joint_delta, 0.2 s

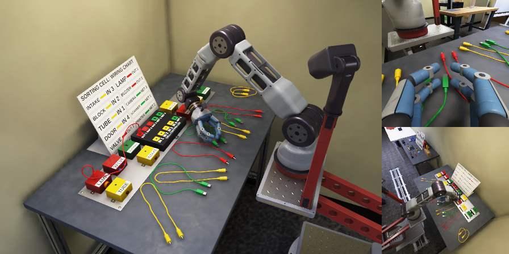R joints 14 51 101 16 93 -81, 662 -19 47, -77 49 -42, 54 84 0, 19, tips 18 -17 147, 18 17 147, -18 17 146, -18 -17 147. Torso joints 345. Base. Camera 270 1028 930, 35 -72 -60, -91 -42 -2

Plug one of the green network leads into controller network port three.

R499512496498492497501t500500500i500500500m500500500r500500500 B500500500
